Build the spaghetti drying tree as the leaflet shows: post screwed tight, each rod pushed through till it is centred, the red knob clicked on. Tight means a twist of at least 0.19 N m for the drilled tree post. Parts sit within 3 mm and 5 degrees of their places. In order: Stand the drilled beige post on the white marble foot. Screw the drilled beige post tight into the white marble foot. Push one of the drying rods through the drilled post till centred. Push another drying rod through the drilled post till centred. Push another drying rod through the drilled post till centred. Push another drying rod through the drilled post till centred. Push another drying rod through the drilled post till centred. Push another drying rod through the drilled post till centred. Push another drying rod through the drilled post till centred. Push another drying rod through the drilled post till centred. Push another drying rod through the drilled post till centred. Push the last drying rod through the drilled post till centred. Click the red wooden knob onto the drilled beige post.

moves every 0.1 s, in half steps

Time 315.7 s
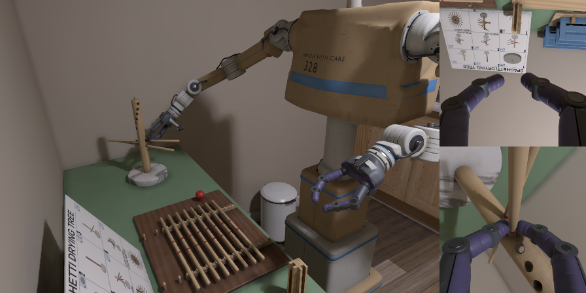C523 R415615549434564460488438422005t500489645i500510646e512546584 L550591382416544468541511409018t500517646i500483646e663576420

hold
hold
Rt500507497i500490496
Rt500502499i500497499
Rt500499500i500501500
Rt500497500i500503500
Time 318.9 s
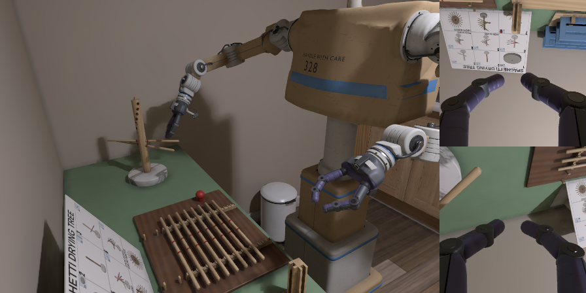C523 R442601523461577450547470417018t500483645i500517646e513534591 L550591382416544468541511409018t500517646i500483646e663576420

R544506449515466509500
R544508449514466511500
R542508449514466511500
R543510451514466511500
R542512451512466512500
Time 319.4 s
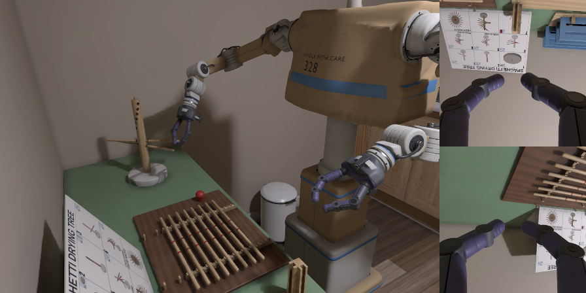C523 R453604510469580449573486433018t500483645i500517646e510537587 L550591382416544468541511409018t500517646i500483646e663576420

R543516451512466514500
R543516451510468514500
R543518453510468514500
R543520455507466516500
R543522455507466516500
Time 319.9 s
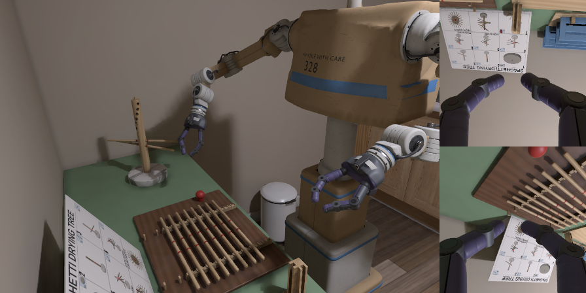C523 R464610498474581447591502458018t500483645i500517646e509543582 L550591382416544468541511409018t500517646i500483646e663576420

R543524455507468516500
R543526453505468517500
R545528453505466517500
R545530455505466517500
R545532455503468519500
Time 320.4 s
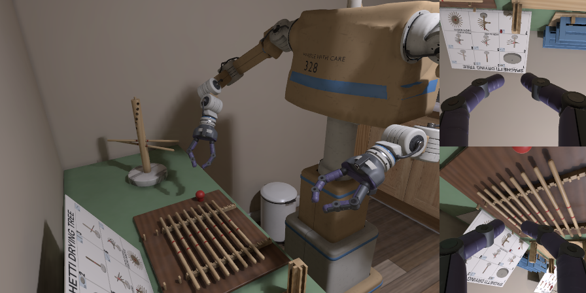C523 R475618485478580444598518487018t500483645i500517646e509550577 L550591382416544468541511409018t500517646i500483646e663576420

R547534454501468518500
R547534456499468518500
R546536458499466518500
R548540458499466518500
R551544456497466518500
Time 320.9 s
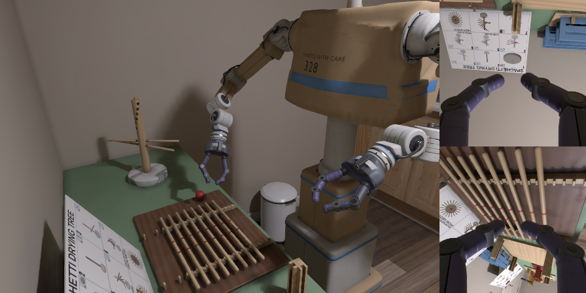C523 R487629473484576437593533517018t500483645i500517646e511558570 L550591382416544468541511409018t500517646i500483646e663576420

R548548458495468517500
R548552458495468517500
R553560457495466517500
R550558460493470517500
R531536477494482511500
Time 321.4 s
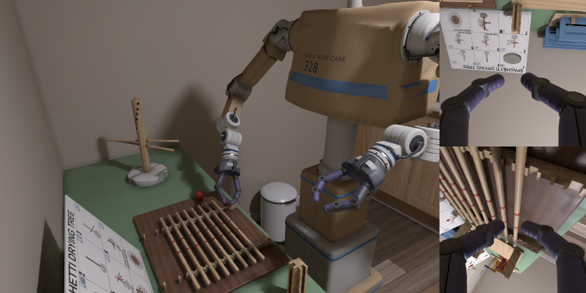C523 R499644463492571430579548539018t500483645i500517646e516567561 L550591382416544468541511409018t500517646i500483646e663576420

hold
hold
R502498502
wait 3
R502498502
hold
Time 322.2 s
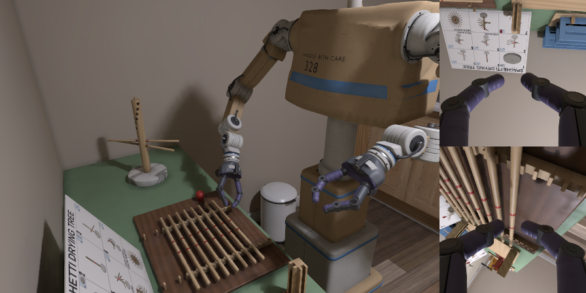C523 R500644462492570429578549540018t500483645i500517646e517568560 L550591382416544468541511409018t500517646i500483646e663576420

hold
R500498500
hold
R500508490
R499526473502500500500
R496534465
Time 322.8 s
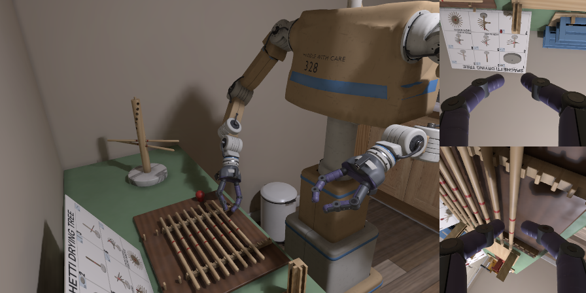C523 R499648459492571430578548540018t500483645i500517646e517570557 L550591382416544468541511409018t500517646i500483646e663576420

R498528469
R498520477
R499514482
R500510488
R501504494
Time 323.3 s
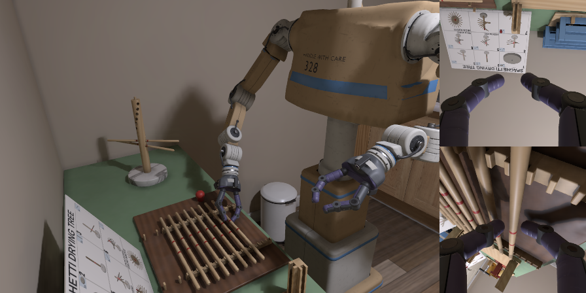C523 R498653454492571430578548540018t500483645i500517646e518572548 L550591382416544468541511409018t500517646i500483646e663576420

hold
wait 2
Rt500504500i500496500
hold
Ri500496500
Rt500504500i500496500
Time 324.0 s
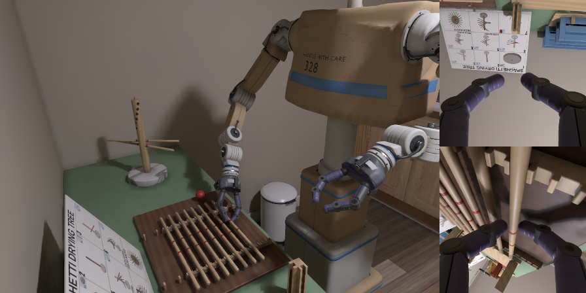C523 R498653453492571430578548540011t500486645i500514646e518572547 L550591382416544468541511409018t500517646i500483646e663576420

Ri500496500
Rt500504500i500496500
Rt500501500i500497499
Rt500505498i500491496
Rt500509495i500484492
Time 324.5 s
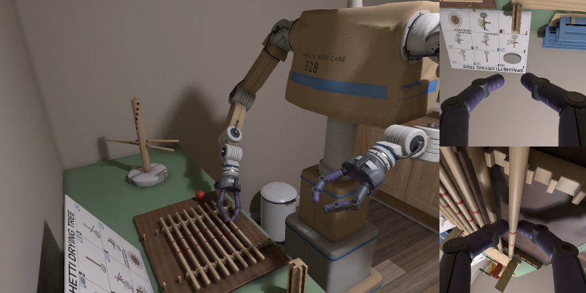C523 R498653454492571430578548540007t500488646i500511647e518572547 L550591382416544468541511409018t500517646i500483646e663576420

Rt500511495i500483492
Rt500511495
hold
hold
R502484502
R499466504
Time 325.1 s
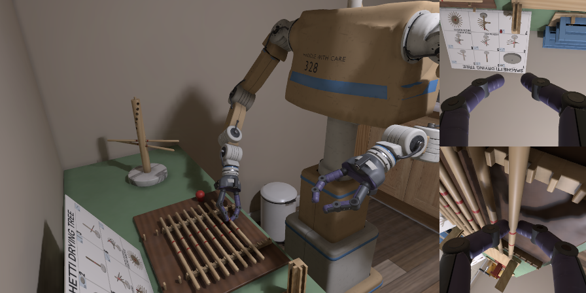C523 R498652454492571430578548540004t500489645i500510646e518572548 L550591382416544468541511409018t500517646i500483646e663576420

R493446515500506498500
R485432528501512494500
R478426545502522490500
R472424556503530486500
R470428564503534484500
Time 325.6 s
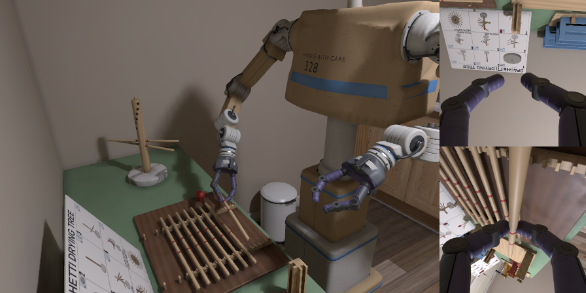C523 R494636462486573433586543529004t500489645i500510646e515566561 L550591382416544468541511409018t500517646i500483646e663576420

R467432567503534484500
R469438570503536484500
R471444570501536484500
R473448572499536482500
R473452572499536482500
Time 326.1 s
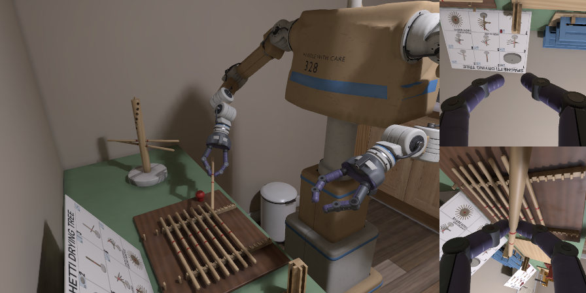C523 R485621481477577440596529500004t500489645i500510646e513555577 L550591382416544468541511409018t500517646i500483646e663576420

R475456571497536483500
R479458571497536485500
R481462570497534485500
R483464570495534485500
R483466570493536484500
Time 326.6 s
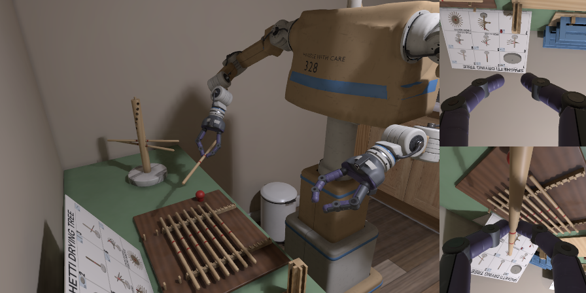C523 R479611500469579446594514468004t500489645i500510646e515542590 L550591382416544468541511409018t500517646i500483646e663576420

R485470569493536484500
R485474569492536486500
R487476569492534486500
R490480567490534488500
R489482569488536488500
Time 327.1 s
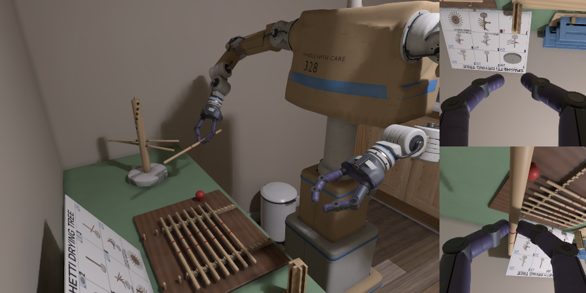C523 R474605518463579451579500439004t500489645i500510646e519525599 L550591382416544468541511409018t500517646i500483646e663576420

R491486570488536490500
R493488570488536490500
R494492566487536492500
R494494568487536492500
R494498566487536494500
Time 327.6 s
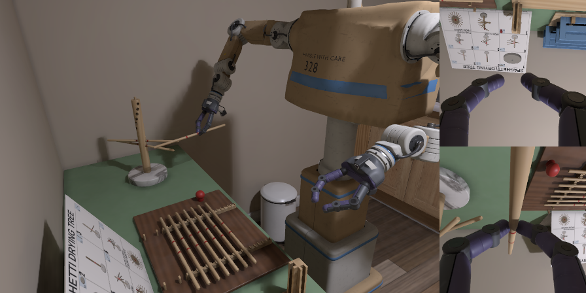C523 R472603536455578456555485418004t500489645i500510646e522508602 L550591382416544468541511409018t500517646i500483646e663576419

R496504566485536493500
R498508567485536495500
R498514565484534497500
R495520562484536497500
R492524555486534497500
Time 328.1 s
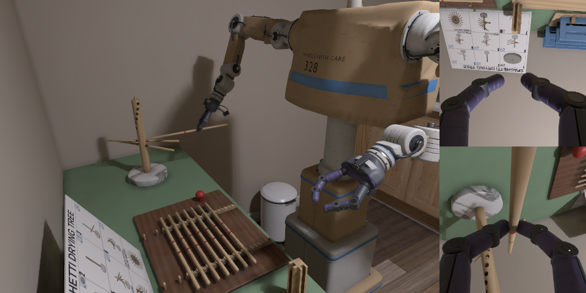C523 R470606554446574461525470408004t500489645i500510646e523504603 L550591382416544468541511409018t500517646i500483646e663576419

R481520537490524498500
R472512519
R479504506500504500500
hold
hold
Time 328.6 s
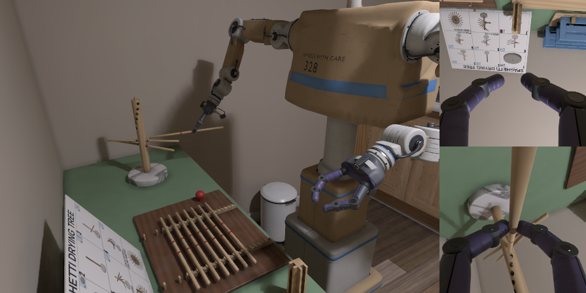C523 R464610559442574464514466407004t500489645i500510646e523508603 L549591382416544468541511409018t500517646i500483646e663576419

R504496499500500502500
hold
R502498500
hold
hold
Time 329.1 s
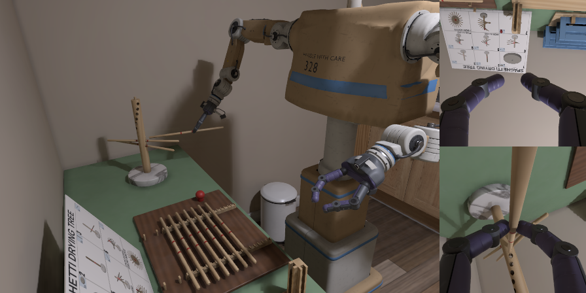C523 R465610559442573464514466407004t500489645i500510646e523508603 L550591382416544468541511409018t500517646i500483646e663576419

R500494498
R496490497
R494488497
R496490497
R496490497
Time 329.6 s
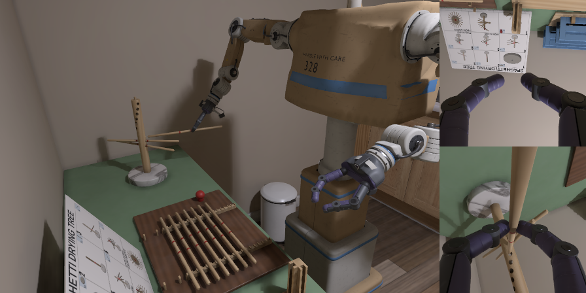C523 R463608559442573464514466407004t500489645i500510646e523508603 L550591382416544468541511409018t500517646i500483646e663576419

R494490497
R492490499
R492492499
R492494499
R494496497
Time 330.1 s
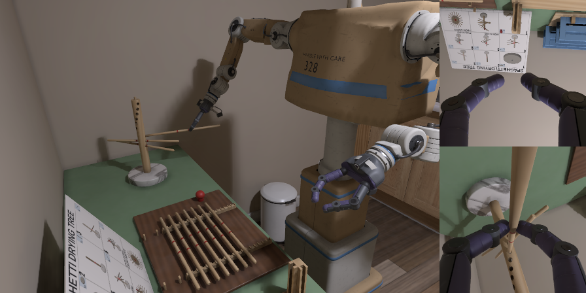C523 R461607559442573464514466407004t500489645i500510646e523507603 L550591382416544468541511409018t500517646i500483646e663576419

R494496497
R492496497
R492496499
R492498499
hold
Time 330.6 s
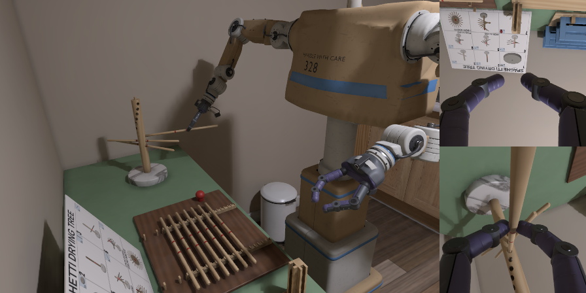C523 R458607558442573464514466407004t500489645i500510646e523508603 L550591382416544468541511409018t500517646i500483646e663576419

R500496498
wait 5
R504496499
hold
hold
R502496498
hold
R496498497
R487500496500500502500
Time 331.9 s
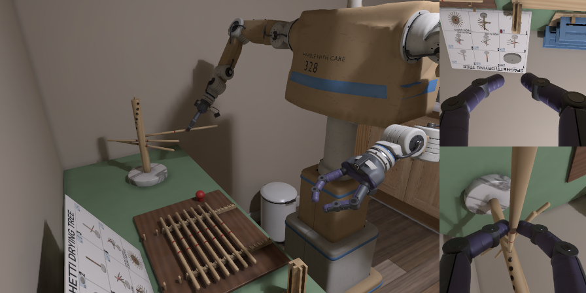C523 R457607558442573464514466407004t500489645i500510646e523509603 L550591382416544468541511409018t500517646i500483646e663576419

R472504495499500504500
R461506493499500506500
R451504491499500506500
R441502489
R435498490
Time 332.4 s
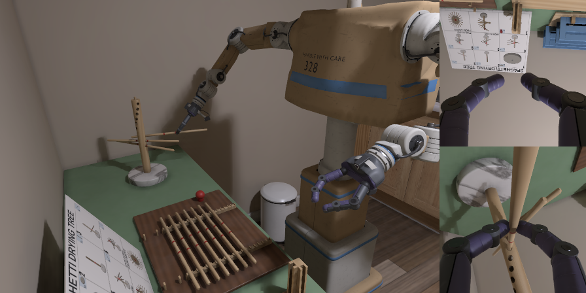C523 R444609556439570463516465408004t500489645i500510646e521518602 L550591382416544468541511409018t500517646i500483646e663576419

R433496490
R433496490
R431496487
R431496489
R435494490502502500500
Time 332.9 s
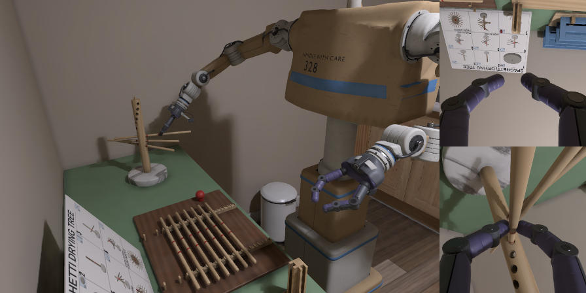C523 R425609554440570463516465408004t500490645i500510646e516531595 L549591382416544468541511409018t500517646i500483646e663576419

R443494490
R455496492
R467496494
R478496496
R489494496
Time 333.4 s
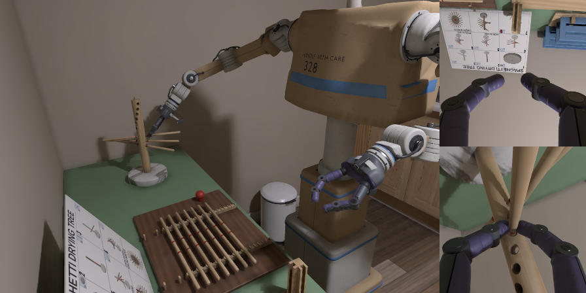C523 R415609552439571464515465407004t500490645i500510646e509537586 L550591382416544468541511409018t500517646i500483646e663576420

hold
hold
hold
Rt500506498i500492497
Rt500499500i500499500
Rt500498500i500502500
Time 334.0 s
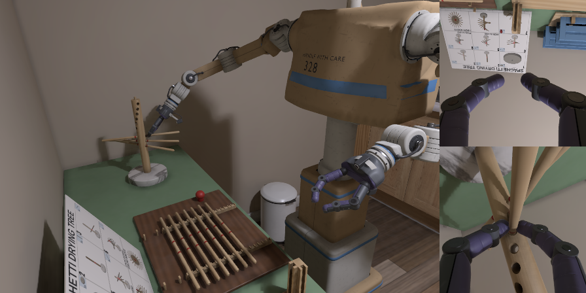C523 R415609552439571464515466407007t500488646i500511646e509538586 L550591382416544468541511409018t500517646i500483646e663576420

Rt500496500i500504500
Rt500497500i500504500
Ri500503500
Rt500498500i500503500
Rt500498500
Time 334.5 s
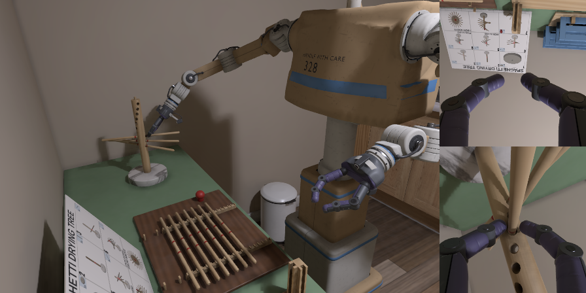C523 R415609552439571464515466407015t500484646i500516646e509538586 L550591382416544468541511409018t500517646i500483646e663576420

R504488503t500498500
R506474509
R511456516i500501500
R516438525
R516446521
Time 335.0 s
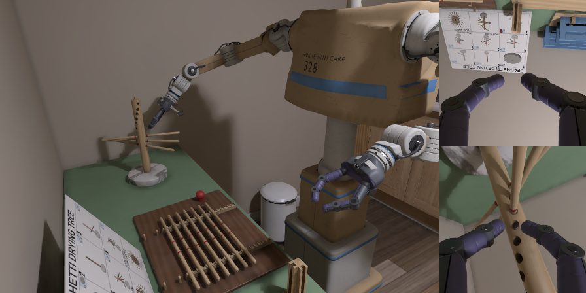C523 R416600556439571464515466407018t500483646i500517646e511532591 L550591382416544468541511409018t500517646i500483646e663576420

R510470510
hold
hold
hold
R529482473506486501500
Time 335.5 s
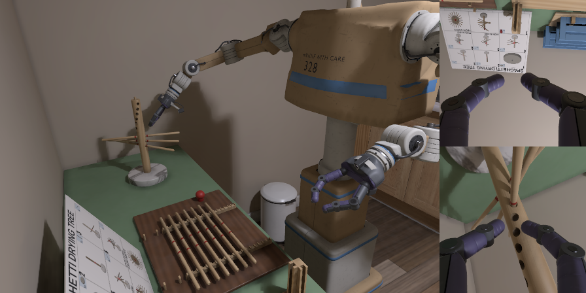C523 R417598556439571464516466407018t500483646i500517646e512530592 L549591382416544468541511409018t500517646i500483646e663576419

R555470445512472502500
R561474432516466503500
R558486429516464503500
R556494429515464505500
R553498430513464504500
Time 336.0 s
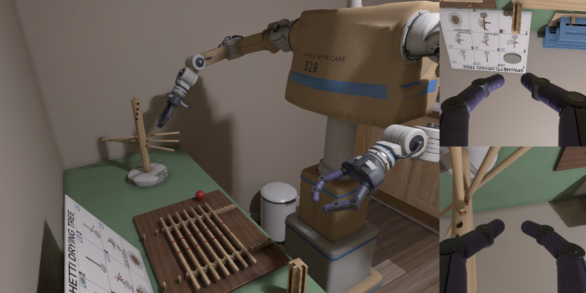C523 R432594538449574457545480413018t500483646i500517646e514526595 L550591382416544468541511409018t500517646i500483646e663576419

R553502432513466504500e493498495
R553504432513466506500
R553506432513464508500
R553510434513464508500
R550512436512466510500
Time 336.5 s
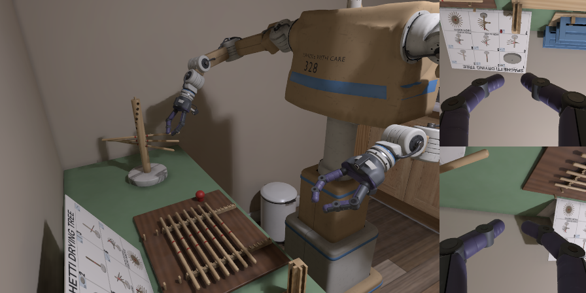C523 R445597521458577452571494429018t500483646i500517646e512527593 L550591382416544468541511409018t500517646i500483646e663577420

R550516438510466510500
R550518436510466510500
R550520438510466512500
R550522438510466512500
R550526440508466512500
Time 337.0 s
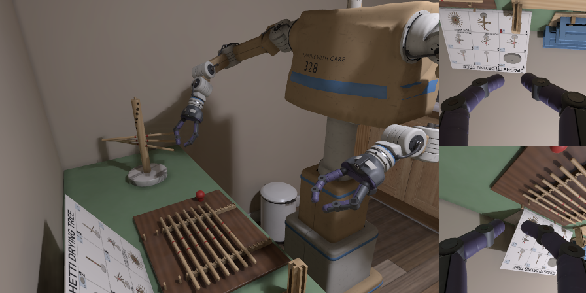C523 R458603504466578447589508455018t500483646i500517646e509533588 L550591382416544468541511409018t500517646i500483646e663577420

R547528442508466514500
R550530440507464516500
R550532440505466515500
R550536440505466515500
R549540442503466515500
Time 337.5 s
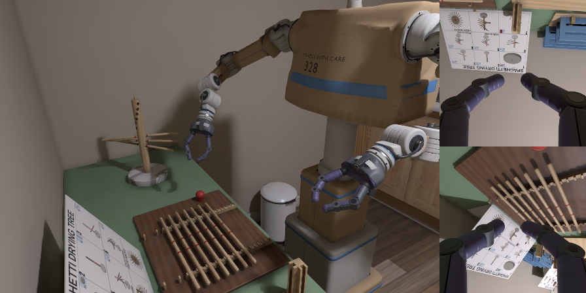C523 R471613488473577442596522485018t500483646i500517646e507543581 L550591382416544468541511409018t500517646i500483646e663577420

R547540443503466515500
R547544443501466514500
R547546442501466516500
R548550446501466516500
R548552446499466516500
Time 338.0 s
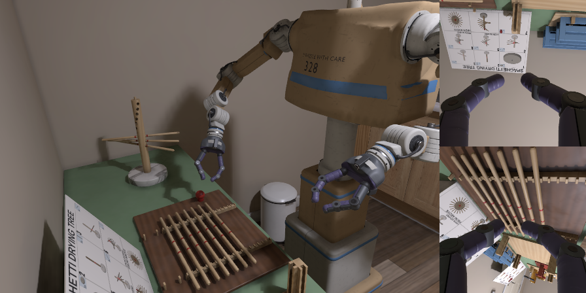C523 R483626473482575436592535516018t500483646i500517646e508553571 L550591382416544468541511409018t500517646i500483646e663577420

R545558445497468516500
R544564447497468516500
R542570447497466516500
R535570452495470515500
R522544469496482509500
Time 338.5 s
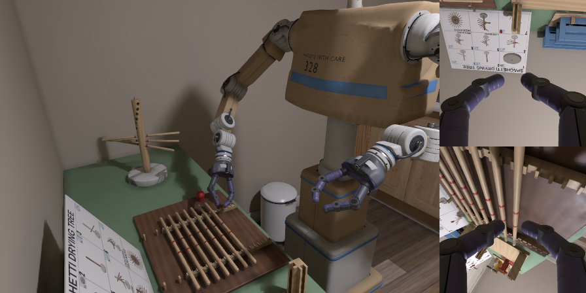C523 R493643459492571430579548539018t500483646i500517646e511564557 L550591382416544468541511409018t500517646i500483646e663577420

R510514490499494504500
hold
hold
hold
R500498502
R499498504
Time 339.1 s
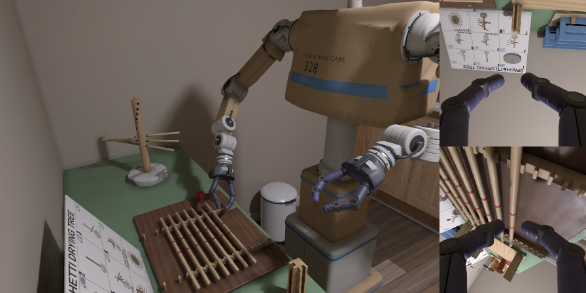C523 R493644459492571430578548540018t500483646i500517646e511565555 L550591382416544468541511409018t500517646i500483646e663577420

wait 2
R502498500
hold
R501500496
R499516482
R496532467
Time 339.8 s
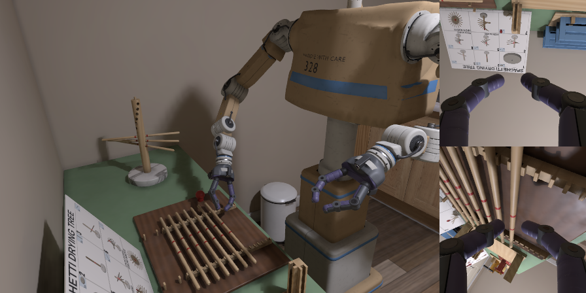C523 R493646458492571430578548540018t500483646i500517646e512566553 L550591382416544468541511409018t500517646i500483646e663577420

R498532465
R499524471
R500518480
R499514484
R499508492
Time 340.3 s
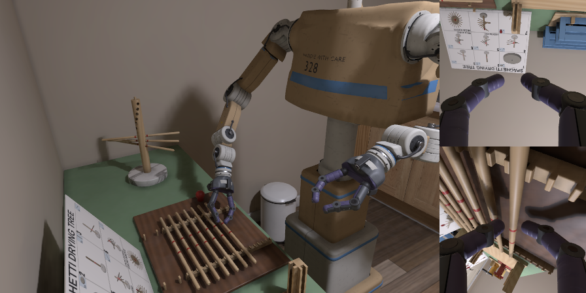C523 R492653451492571430578548540018t500483646i500517646e513569542 L550591382416544468541511409018t500517646i500483646e663577420

hold
hold
hold
Rt500504500i500496500
hold
Ri500496500
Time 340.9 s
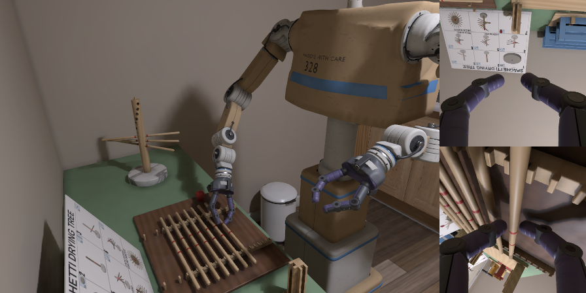C523 R492653450492571430578548540012t500486646i500515646e514570541 L550591382416544468541511409018t500517646i500483646e663577420

Rt500504500i500496500
Rt500504500i500496500
Ri500496500
Rt500501500i500498499
Rt500505498i500491496
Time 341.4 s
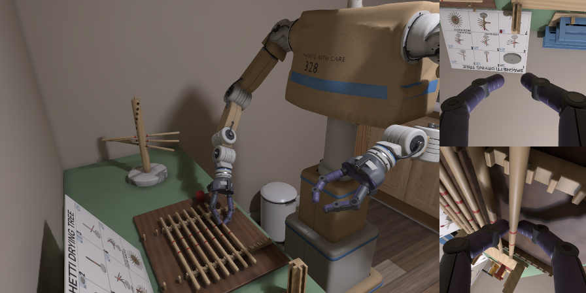C523 R492653450492571430578548540007t500489646i500512647e514570541 L550591382416544468541511409018t500517646i500483646e663577420

Rt500509496i500485493
Rt500511494i500483492
Rt500511495
hold
hold
R502484500
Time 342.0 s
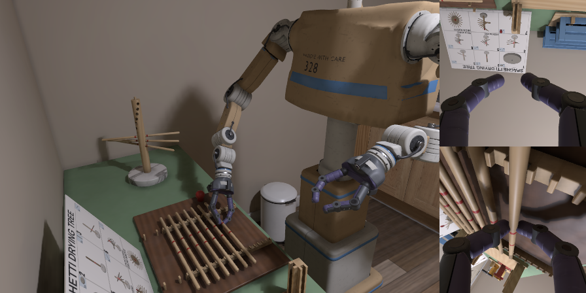C523 R492653450492571430578548540004t500490645i500511646e514570541 L550591382416544468541511409018t500517646i500483646e663577420

R501466504
R499446516500504500500
R496432532500510500500
R493424550500516498500
R489422563499522496500e487462581
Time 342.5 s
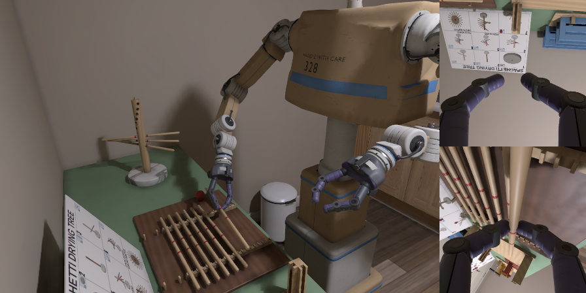C523 R491640456487571431581548535004t500490645i500511646e511565554 L550591382416544468541511409018t500517646i500483646e663577420

R486424575499526494500
R485426581499528494500
R485430585499530496500
R484434589499532496500
R483438592499532494500
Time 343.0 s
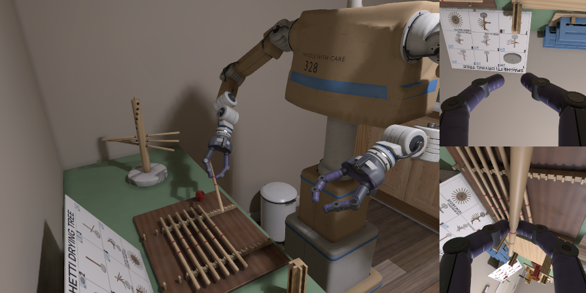C523 R486621478473572436589544512004t500490645i500511646e511553577 L550591382416544468541511409018t500517646i500483646e663576420

R483440592497532493500
R483442594497534495500
R483448594499534496500
R480452596499534496500
R480454600497536493500
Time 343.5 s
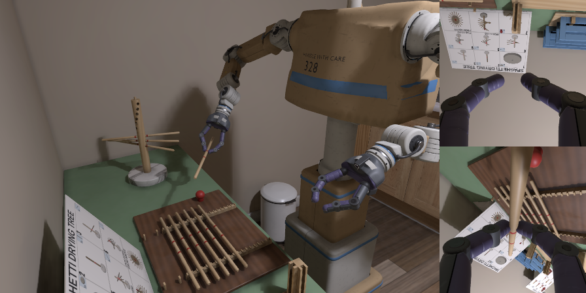C523 R481607503458573445590540484004t500490645i500511646e516534594 L550591382416544468541511409018t500517646i500483646e663576420

R482458600495536495500
R482464600497536495500
R481470602497536495500
R481474604497538495500
R481480604496538497500
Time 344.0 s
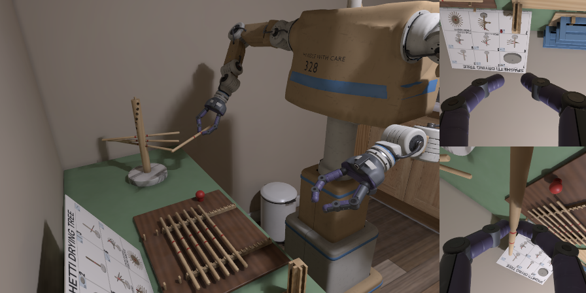C523 R475599528447573457583535457004t500490645i500511646e523512603 L550591382416544468541511409018t500517646i500483646e663577420

R479484606496538497500
R479492604494538497500
R481498602494538497500e521466506
R481504604496538497500
R479510602496538499500
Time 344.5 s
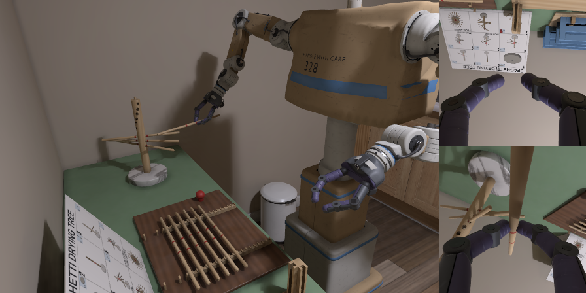C523 R468598559437574476562529427004t500490645i500511646e528499605 L550591382416544468541511409018t500517646i500483646e663577419

R479520594496536499500
R475526581496534499500
R470522552498524500500
R468512521498512500500
R479504504
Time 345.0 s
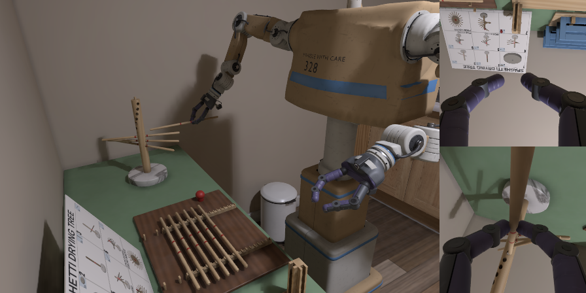C523 R461604577433574488543525413004t500490645i500511646e527502605 L550591382416544468541511409018t500517646i500483646e663577419

hold
R502496498
hold
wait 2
R503496496
hold
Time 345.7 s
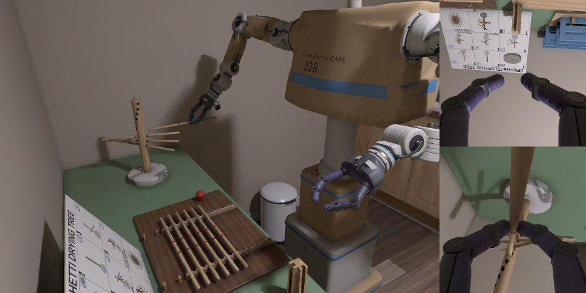C523 R460604577434574489543525413004t500490645i500511646e527503605 L550591382416544468541511409018t500517646i500483646e663577419

hold
hold
R500496498
R497496495
R495496493
R493496493
